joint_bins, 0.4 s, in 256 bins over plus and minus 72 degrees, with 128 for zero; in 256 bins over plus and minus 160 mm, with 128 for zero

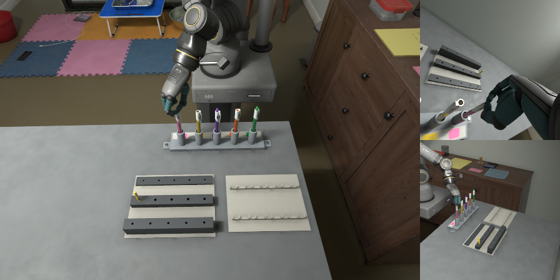R joints -47 -32 -52 142 -78 45 85, 386 -122 138, 8 -7 -99, 77 -63 11, 0, tips 14 31 91, 16 44 92, 6 38 53. Torso joints 527. Base. Camera 839 -30 602, -62 -1 -79, 0 100 -2

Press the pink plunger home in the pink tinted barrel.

128 127 129 127 129 129 127 0 128 128 128 128 128 128 128 128 128 128 128 128 128
